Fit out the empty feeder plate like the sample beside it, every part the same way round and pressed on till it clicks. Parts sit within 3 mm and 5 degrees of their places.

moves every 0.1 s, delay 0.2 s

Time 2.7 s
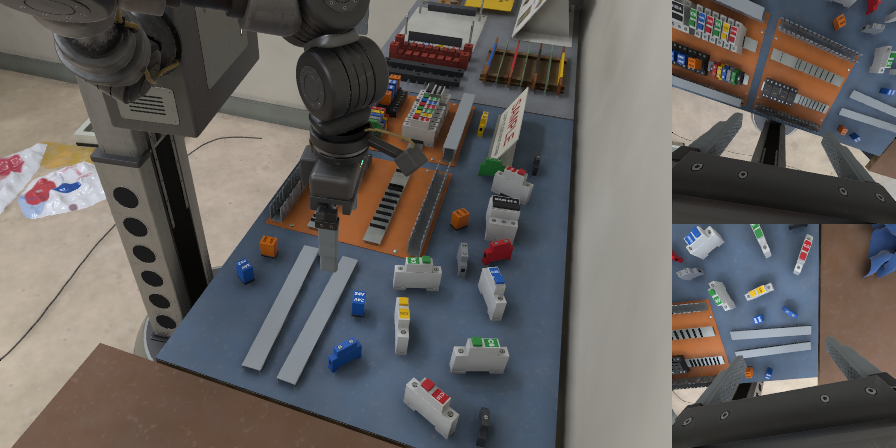C541 R504619382500600500478500402110e444532374 L512604496500600500478500402110e490506555

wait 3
Re501498498 Le503497498
Re502496497 L500501500e504494497
R500501500e503494496 Le506492496
Re503494496 Le506492496
Re503493496 Le507491495
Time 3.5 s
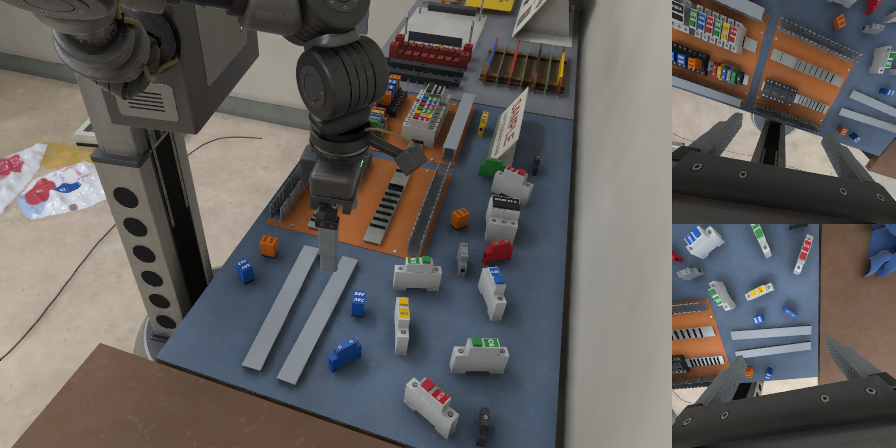C541 R504619382500600500478500402110e444531374 L512604496500600500478500402110e491505554

Re504492495 Le508490494
Re505491495 Le509489493
Re505490495 Le510488492
Re506490495 Le510487492
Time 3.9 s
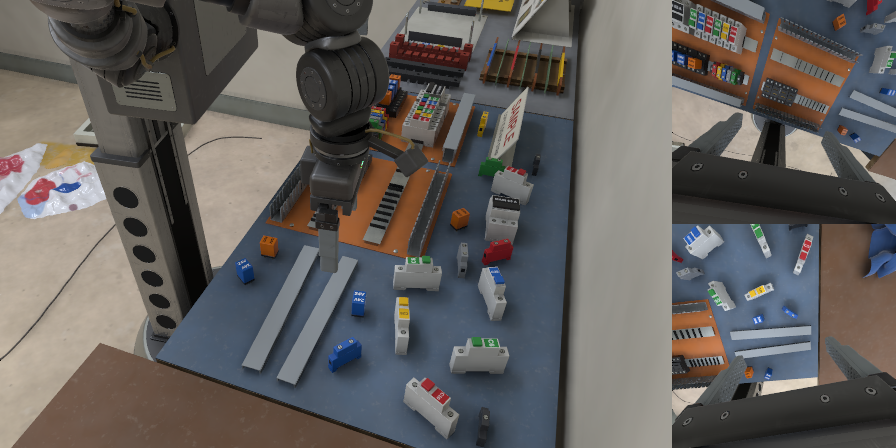C541 R504619382500600500478500402110e446529372 L512604496500600500478500402110e494502552

Re506490495 Le510487491
Re507490495 Le510488490
Re507489495 Le511488490
Re507489495 Le511488490
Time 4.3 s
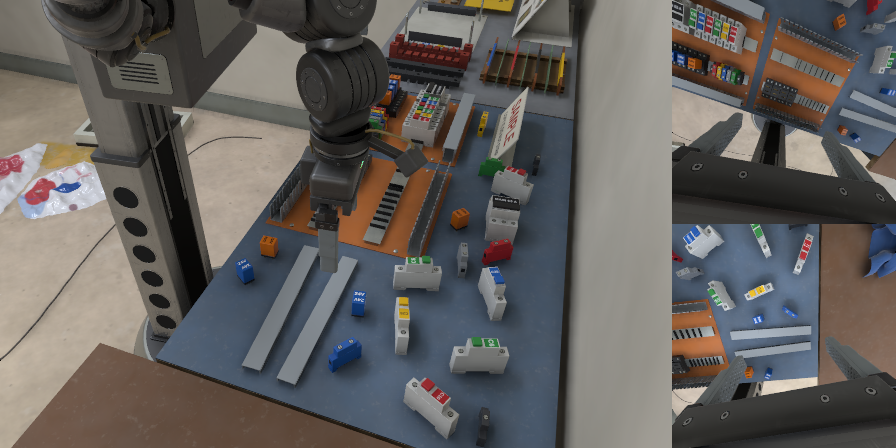C541 R504620382500600500478500402110e448525370 L512604496500600500478500402110e498497549

Re507489495 Le511488490
Re507489496 Le511489490
Re508489496 Le511490490
Re508490496 Le510490489
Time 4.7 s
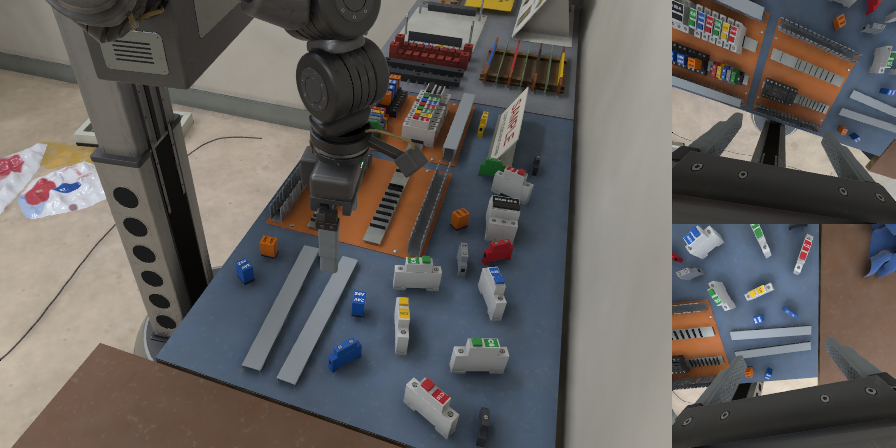C541 R504620382500600500478500402110e451520369 L512604496500600500478500402110e502492545

Re508490497 Le510490489
Re508490497 Le510491489
Re508490497 Le510491490
Re508490498 Le509492489
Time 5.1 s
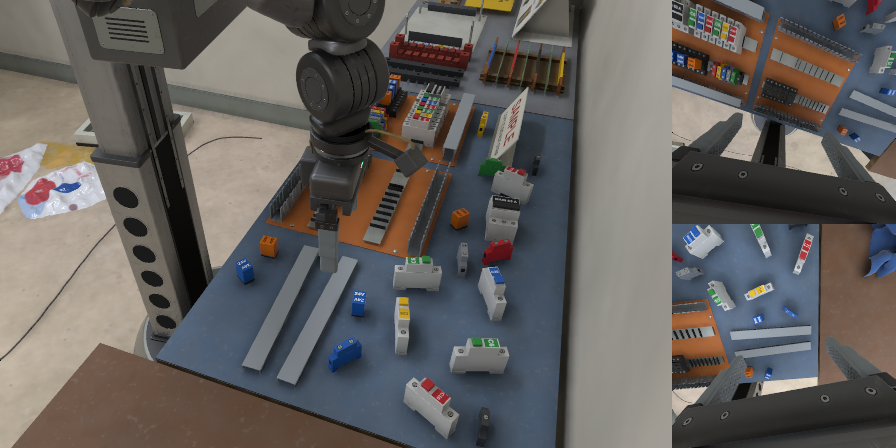C541 R504620382500600500478500402110e454516367 L512604496500600500478500402110e506488541

R500499501e507491498 Le508492490
Re506492498 Le507494492
Re504494499 L500499501e506495494
R500499500e504495499 Le504496496
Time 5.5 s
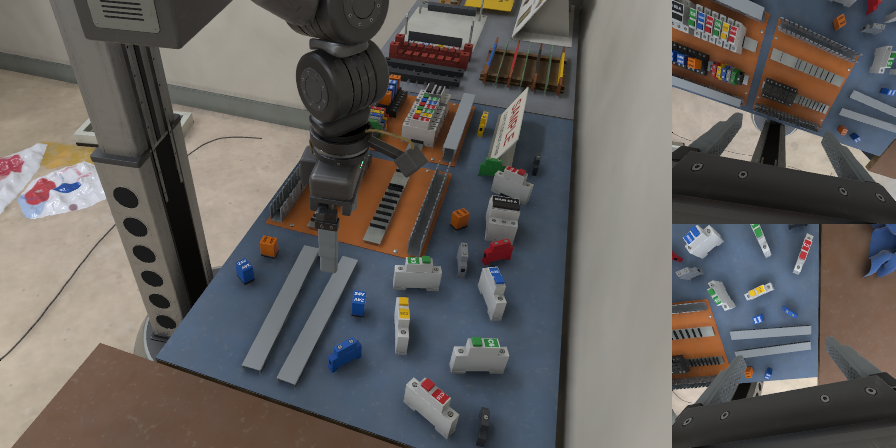C541 R504620382500600500478500402110e458512367 L512604496500600500478500402110e510485537

Re502496499
L499499500
hold
L500499500
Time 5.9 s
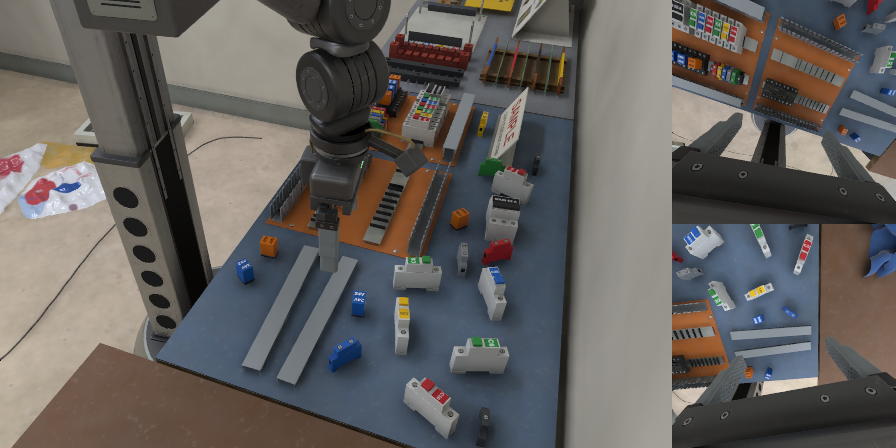C541 R504619382500600500478500402110e459510366 L512604496500600500478500402110e512483535

hold
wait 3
R499499498
R498497495499499500500
R496496490
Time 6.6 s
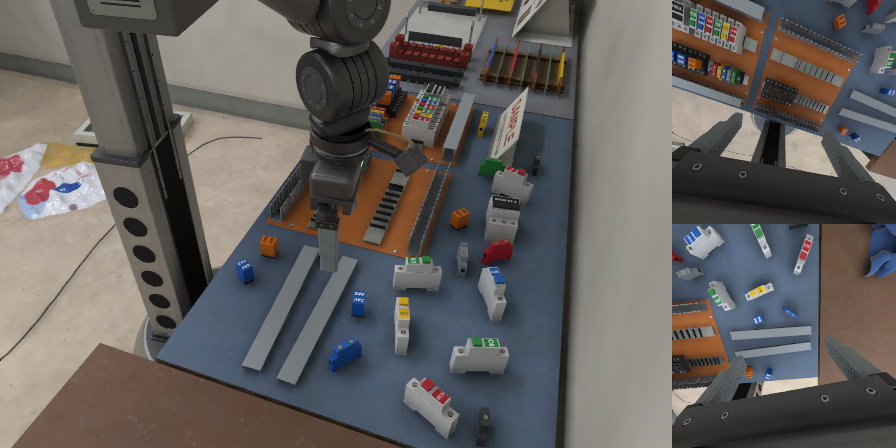C541 R504619382500600500478500402110e459510366 L512604496500600500478500402110e512483535

R493494485498498499500
R491493479498497499500
R488492475497496498500e481493494
R486491473497496499500
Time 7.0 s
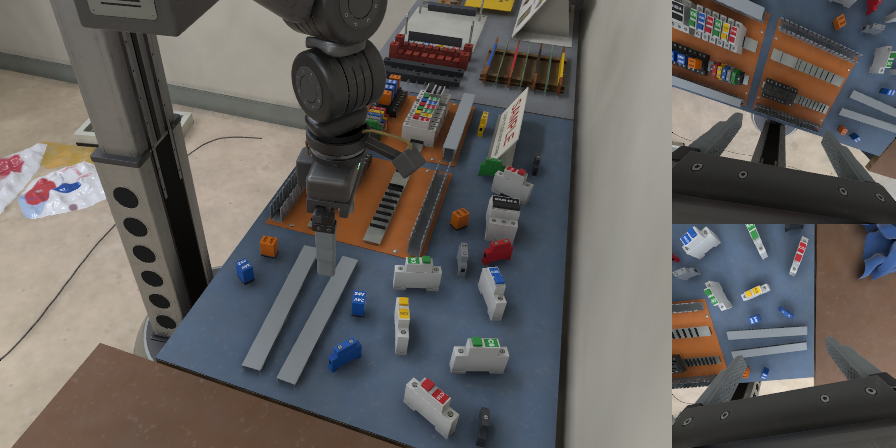C541 R503618379500600499480499402110e457509365 L512604496500600500478500402110e512483535

R482491471497495499500
R479492469497494499500
R476492467497494499500
R473494468497493500500e466500493
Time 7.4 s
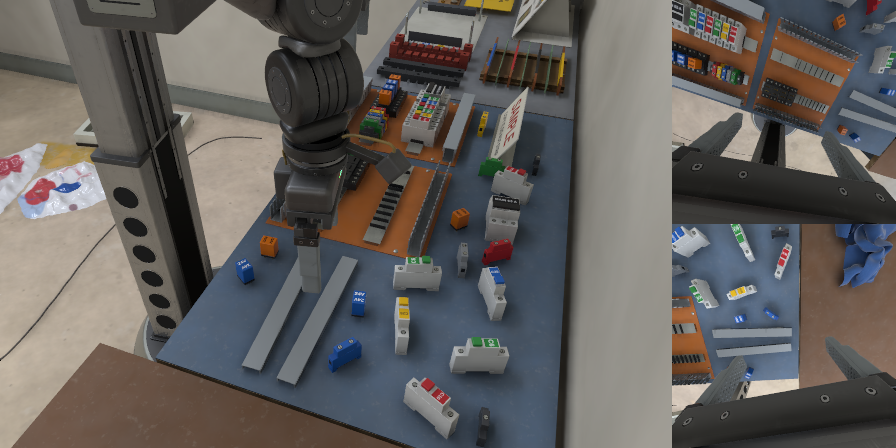C541 R498615368502600495486496401110e448507362 L512604496500600500478500402110e512483534

R470497470498492500500e465503493
R468501474499490500500e463507493
R467505478500489500500
R466510482501487501500
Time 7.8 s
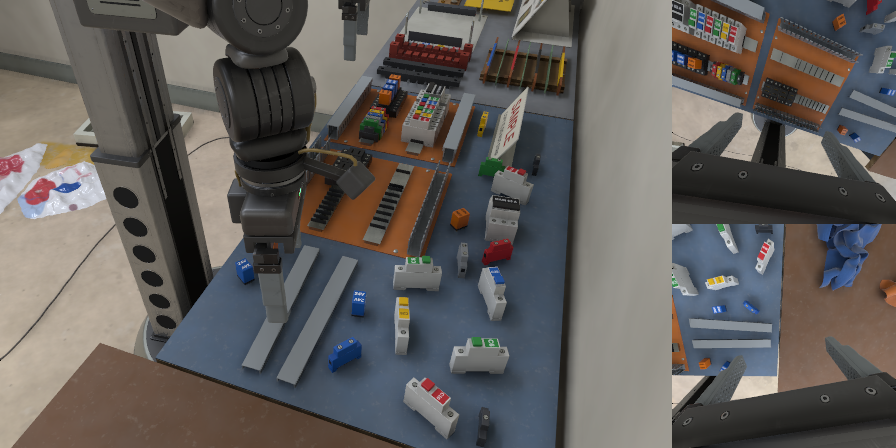C541 R489613357504600493494493400110e434508359 L512604496500600500478500402110e512483534

R468514487502486501500e465521493
R470520493503484500500e466528493
R474525501504482500500e469532494
R478528508505480500500e474536495
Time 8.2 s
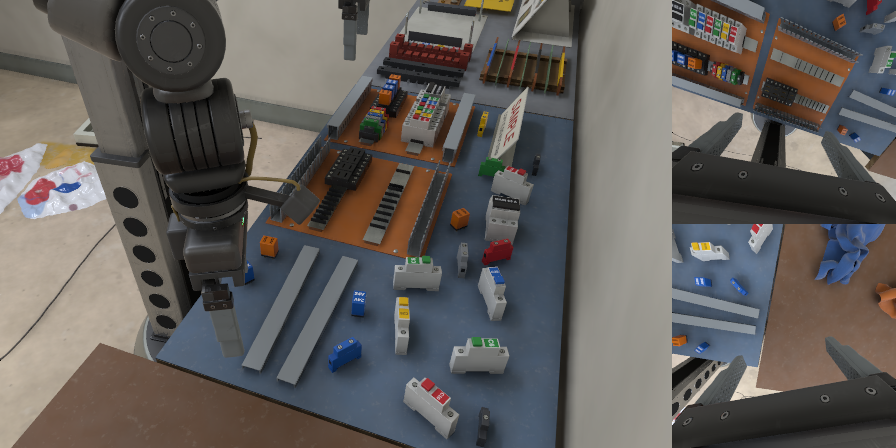C541 R475616348505600495513494401110e419514356 L512604496500600500478500402110e512483534

R484529512506480499500e479537496
R491529515506482498500e484535497
R496528516505484498500e491533498
R501528519505484498500e497533498
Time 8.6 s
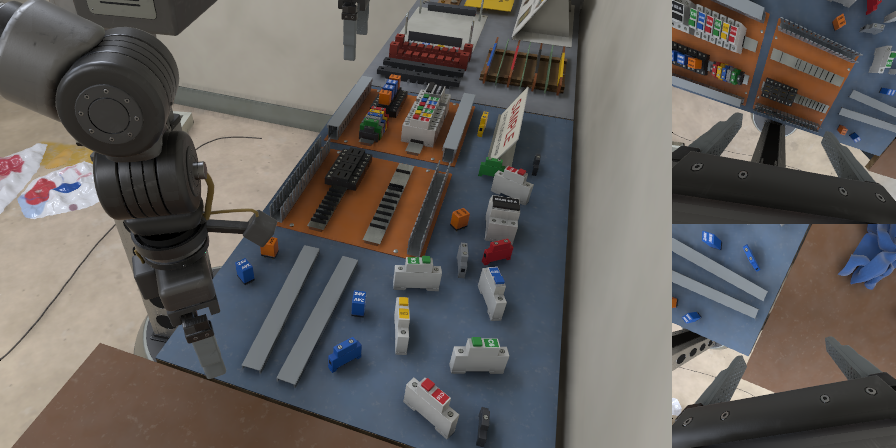C541 R466627349506600503538501407110e408528353 L512604496500600500478500402110e512483534

R506526522505483497500e502531500
R510525525505481497500e505532499
R514523526505480497500e511530499
R518521526504479496500e515528500
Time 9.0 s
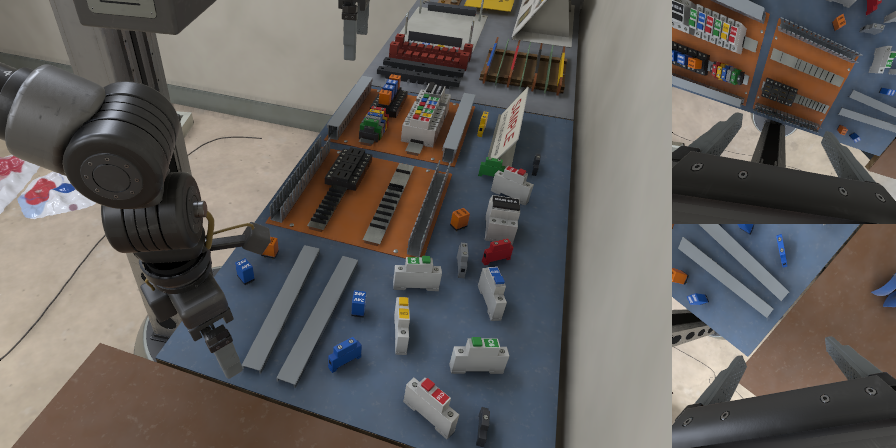C541 R466638357508599513558506419110e406541353 L512604496500600500478500402110e512483534

R522519527503477496500e521524500
R523516528502476496500e525521500
R526511525501476496500e529515500
R526509523500475496500e530513501
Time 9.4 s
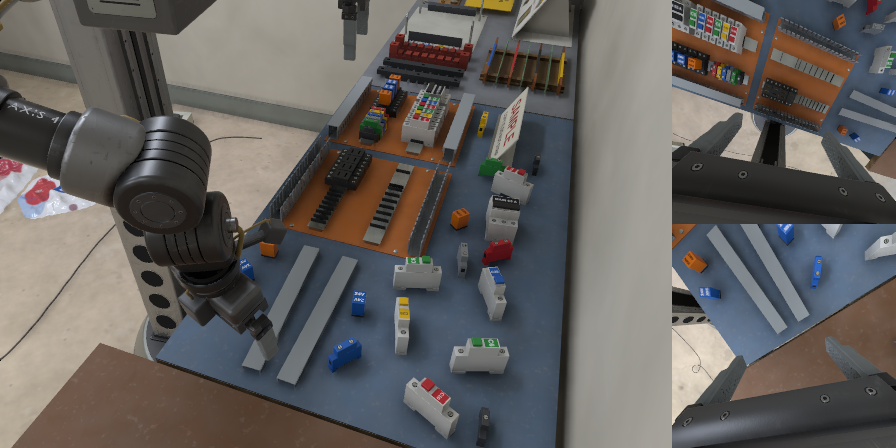C541 R472647367508598521579507439110e412552353 L512604496500600500478500402110e512483534

R526505520499475496500e531510502
R525503518498475496500e532505502
R525500515498476497500e533500502
R524498511497476497500e532495502
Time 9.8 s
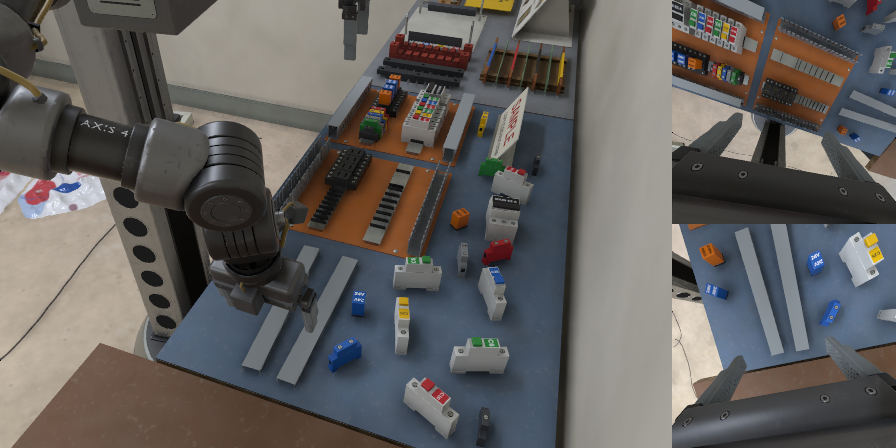C541 R482651376505597523595502469110e423558353 L512604496500600500478500402110e512483534

R523495507496478497500e530493503
R522493505494478497500e530492504
R520491502494479498500e528489504
R518491499494481498500e526488504
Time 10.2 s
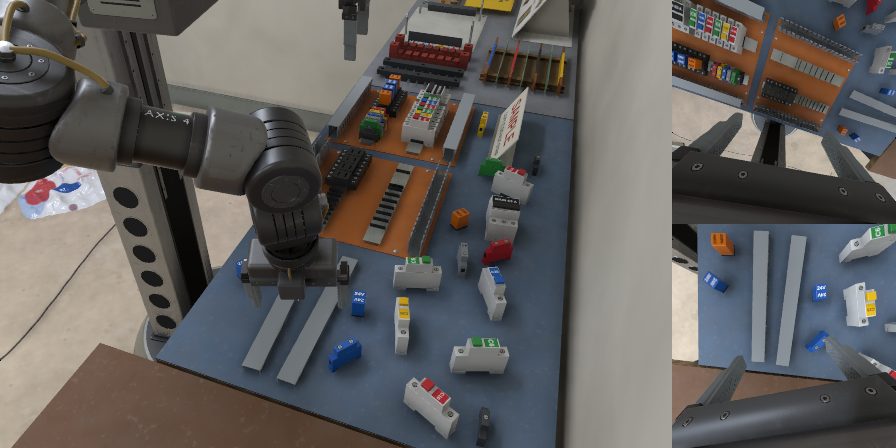C541 R491650381502598521600497502110e436557354 L512604496500600500478500402110e512483534

R517490496494483498500e524487504
R516489495494484499500e520485504
R514489494494486499500e519485504
R512489494494487499500e517486504
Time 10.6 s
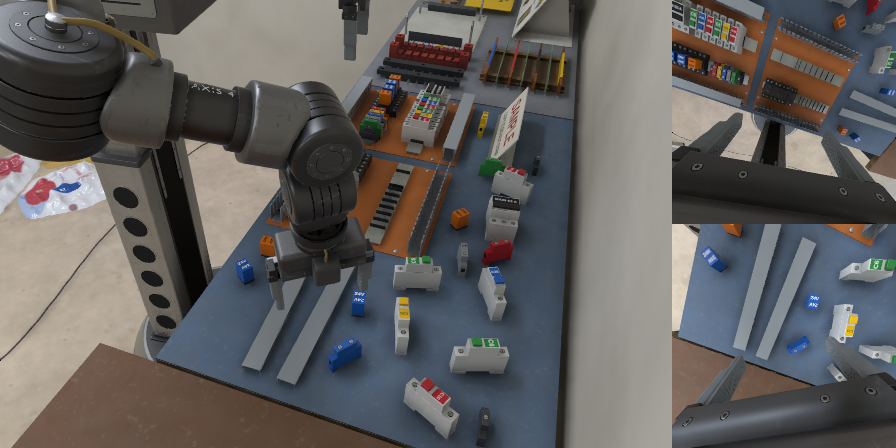C541 R499647381501599513596496528110e446552356 L512604496500600500478500402110e512483534

R510490494494489499500e512488503
R508490494495491500500e511489503
R507491494496493500500e510489503
R506492495497494500500
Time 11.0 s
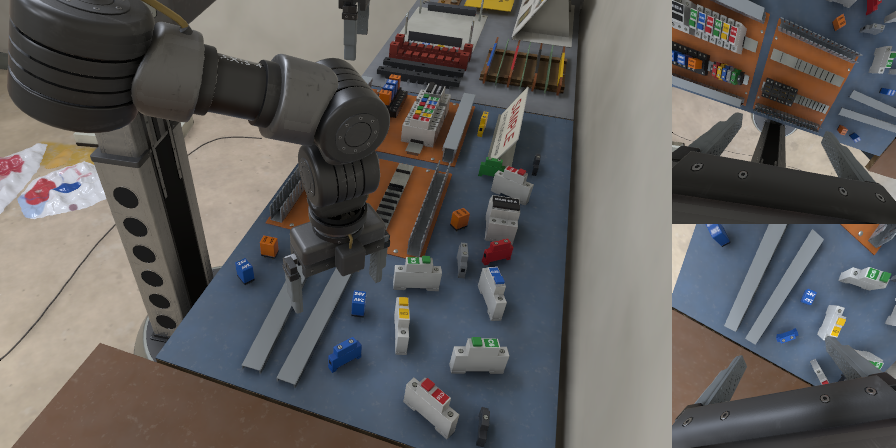C541 R504643379500600506590497544110e452547357 L512604496500600500478500402110e512483534

R504495497498496500500
R501498498498498500500
hold
hold
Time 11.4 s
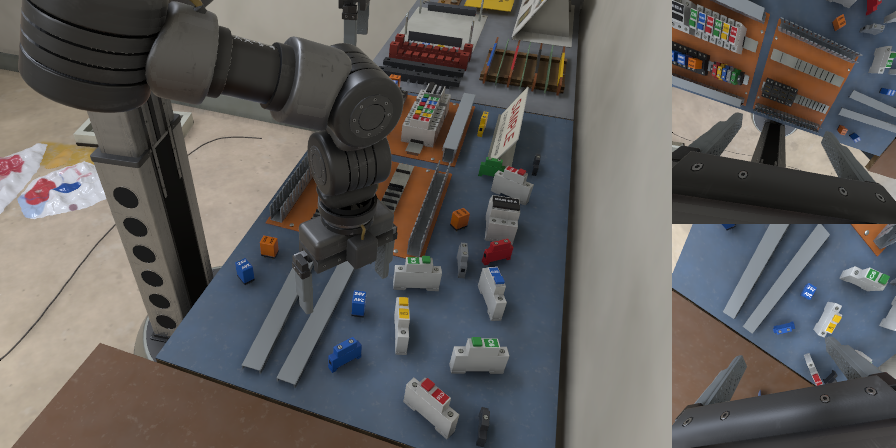C541 R506640377500600501585500553110e455543358 L512604496500600500478500402110e512483534

R500500500
hold
hold
R501505500 L500501505500498500500
R501512499500499500460 L500503511500495500500e511505511
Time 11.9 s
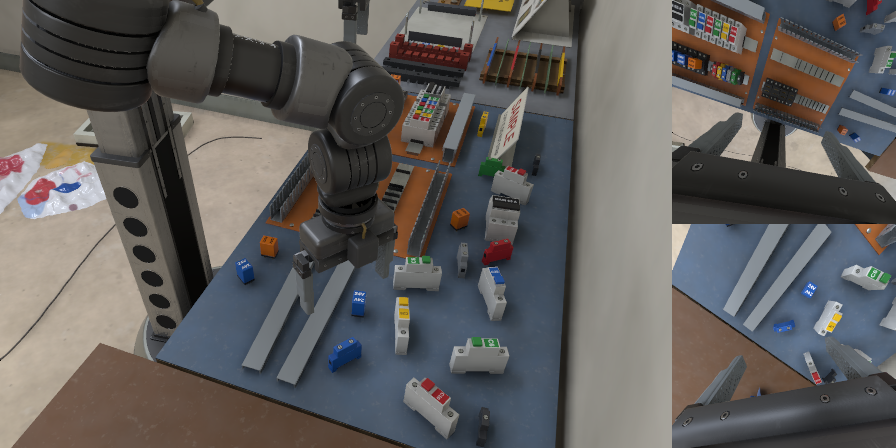C541 R506639376500600500584500554110e455543358 L512604496500600500478500402110e512483534

R501527499500499500460 L501507522500491500500e522512522
R501541499500500500460 L502510532500486500500e531518533
R501551500500500500460 L502514545500481500500e538525545
R501549500500500500462 L503517556500476500500e541533557
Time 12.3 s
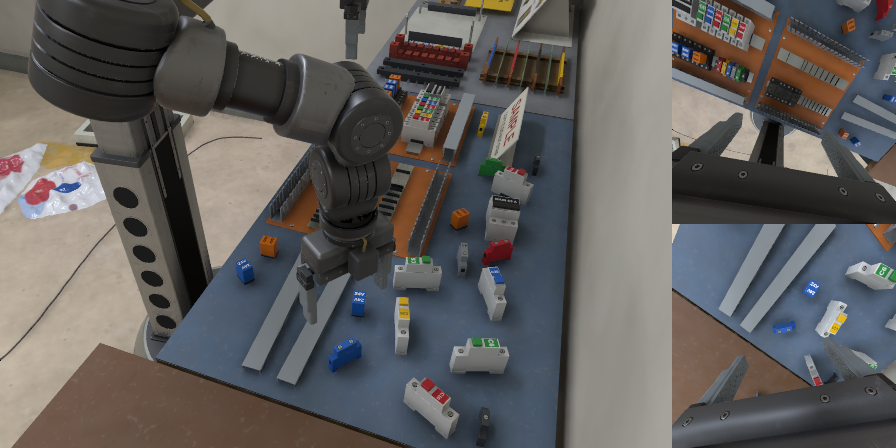C541 R507646376500600500584500554097e456546359 L512605502500600500487500401110e516484538

R500536501 L503520566500472500500e539539566
R499519501 L503520571500470500500e532541573
R499507501 L502520573500470500500e523542578
R499503501 L501521574500469500500e514543584
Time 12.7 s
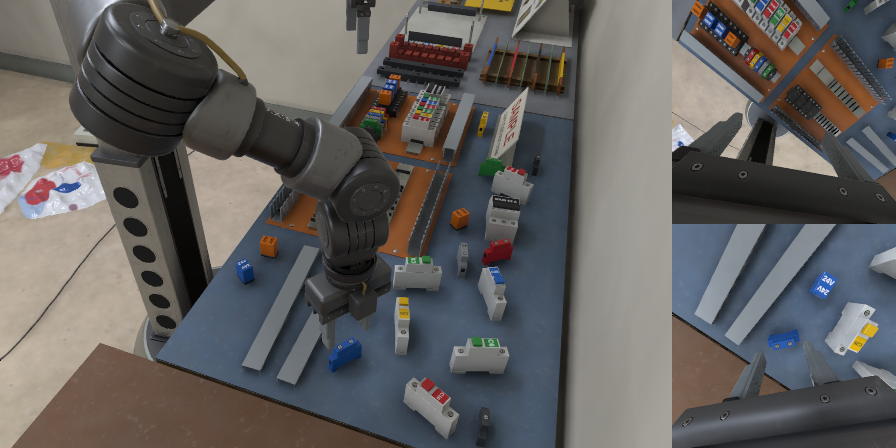C541 R507664376499600500584500554052e461555362 L513612524500600500520500402110e531497559

L501521573501469500500e503541586
R500500500 L502521573501469500500e491543592
L503522573501469500500e478546599
L503522573500469500500e462542598
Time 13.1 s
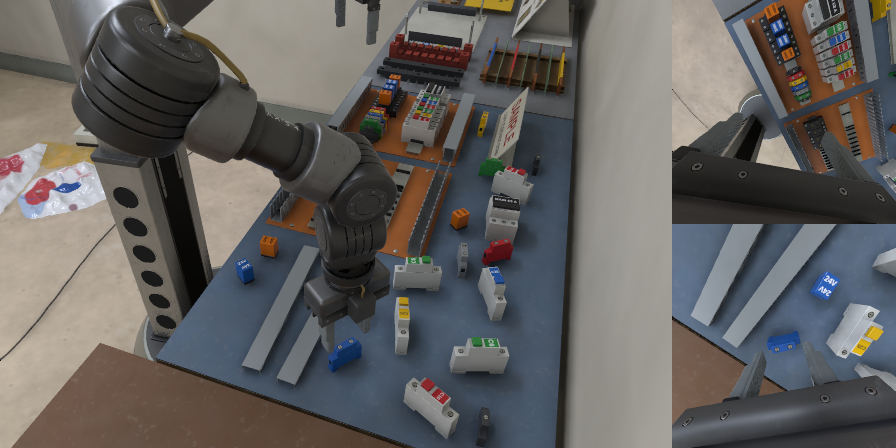C541 R507665376500600500584500554052e461557363 L514620553500600500559500419110e537513592

L503522573500469500500e448539592
L502523573501469500500e438535585
L501522567501471499500
L502521561501473499500
